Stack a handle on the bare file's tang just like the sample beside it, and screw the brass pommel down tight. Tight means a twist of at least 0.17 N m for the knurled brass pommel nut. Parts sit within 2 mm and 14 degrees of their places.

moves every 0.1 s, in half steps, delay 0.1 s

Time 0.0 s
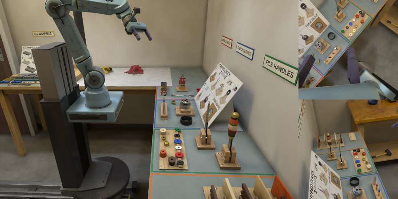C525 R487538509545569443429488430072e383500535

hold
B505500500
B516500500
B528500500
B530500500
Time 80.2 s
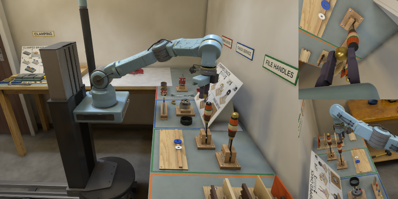C525 R558590449500600500572500570024e517554518

R524498503500476500500
R511500502502488499500
hold
hold
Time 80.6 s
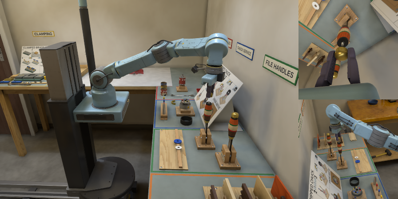C525 R563590449500600500559500581024e516555514

hold
R500504500
R502510499
R502518499
R499520498497500500500
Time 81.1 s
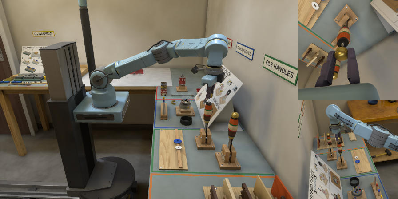C525 R563591449500600501559500581024e517556514

R500518500
R500514500500500500500
R500512500
R500508500
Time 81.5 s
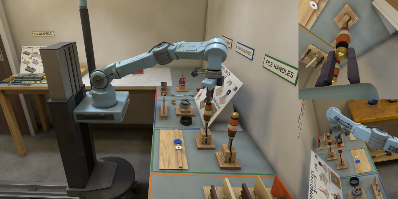C525 R563595449500600500559500581024e518558516

R500504500
R500504500
hold
hold
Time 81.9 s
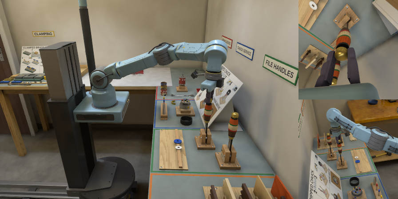C525 R563596449500600500559500581024e518559516

R501502502
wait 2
R503502500500520500500
R504502499500542500500
R505502497499564498500
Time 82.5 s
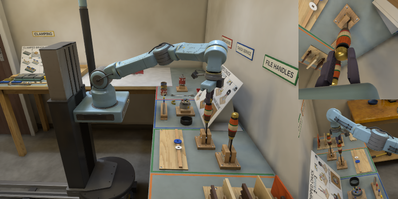C525 R563596449500600500564500577024e518559516

R505502494499584498500
R506502491500594500500
R504504492500594500500
R503502491499594498500
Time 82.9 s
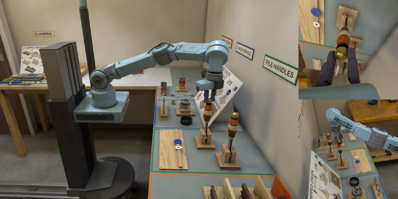C525 R564596447500600500598500522024e517558512

R500504490499594498500
R500504490499598498500
R498504490499600498500
R496504491499602498500
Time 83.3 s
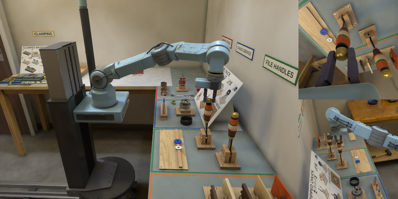C525 R564596445500600500592500461024e516557510

R494504492499604498500
R493504493499602498500
R491504494499604498500
R491502497497606500500
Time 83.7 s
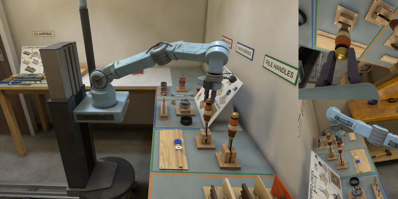C525 R562596444500600500531500405024e515556509

R492502499497606500500
R490502500496606498500
R491502501496608498500
R491502504497608500500e504498517
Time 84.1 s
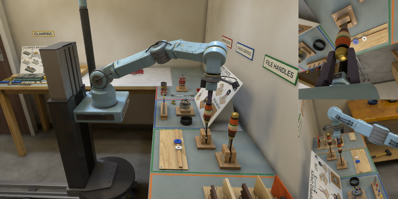C525 R560596444500600500454500411024e515554512

R492502506499606498500e505500518
R495502506497604500500
R496502508497604500500
R499502508497602500500
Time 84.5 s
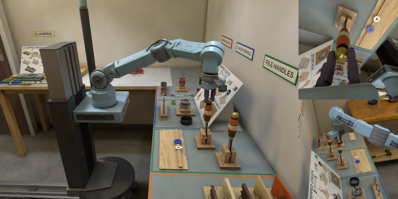C525 R558596445500600500408500461024e515553514

R500502510497600500500
R501502509499598498500
R504502509499598498500
R506502508500596500500
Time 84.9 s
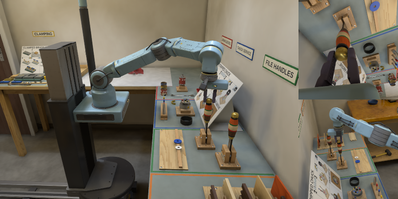C525 R558596448500600500406500535024e515552517

R507502507500594500500
R508502504499594498500e505506504
R509502503497594500500
R509502503497590500500
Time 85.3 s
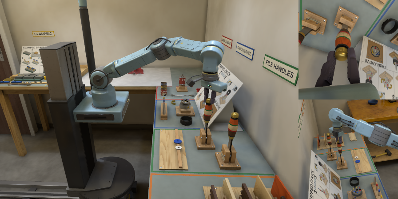C525 R559596449500600500453500588024e516552518

R508502501499574498500
R507502500500556500500
R504502499500530500500
hold
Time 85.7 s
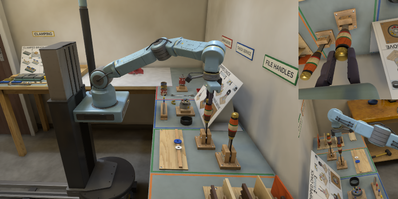C525 R561596450500600500507500600024e516552517

hold
R500500500500500500500
hold
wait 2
R500500500500500500512
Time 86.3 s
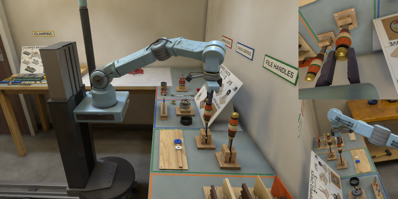C525 R561596450500600500511500599024e516552517

hold
hold
hold
R500500500500498500500
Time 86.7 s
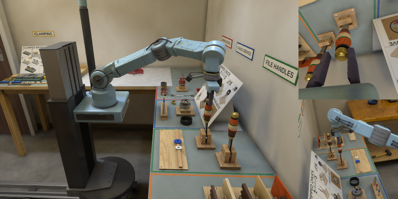C525 R561596450500600500512500599036e516552517

R498500501500482500500
R495500503500460500500
R492500503500436500500
R490500502500420500500
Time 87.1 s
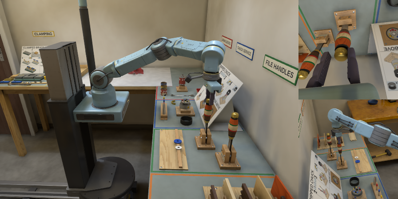C525 R560597450500600500491500600036e516552518

R487498499501410502500
R488498496501408502500
R490500492501408502500e502504499
R492502489501406502500
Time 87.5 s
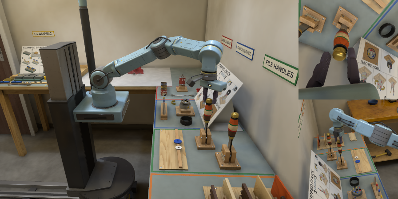C525 R558596450500600500431500573036e515550519

R494502487503404500500
R494500485503402500500
R497498485500400500500
R502500486500400500500
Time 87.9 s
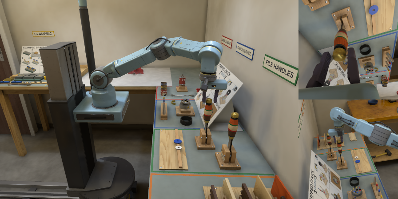C525 R557596447500600500400500508036e515551517

R504500485501398502500e500512483
R506502484503396500500
R509502489503396500500
R510500490501394502500
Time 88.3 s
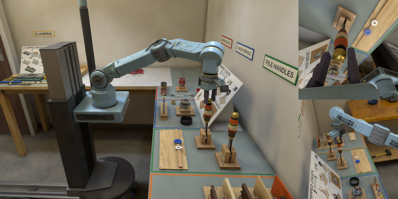C525 R558596444500600500423500436036e515553513

R513500491501394502500
R515502494501390502500
R515500497501392502500
R517500503503394500500
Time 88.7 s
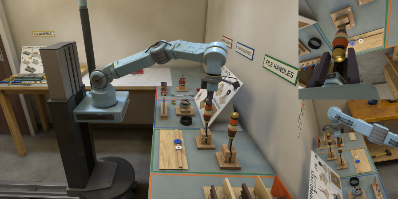C525 R561596442500600499493499400036e514555509

R515500504503396500500e503512493
R512500506501396502500e504512499
R512500511501398502500e504508502
R511502512503402500500
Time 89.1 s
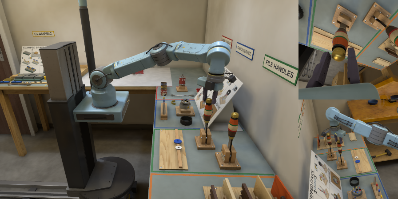C525 R564596443500600500566500425036e515557507

R508500511501404502500
R505500514500404500500
R503500515500406500500
R500500514501408502500
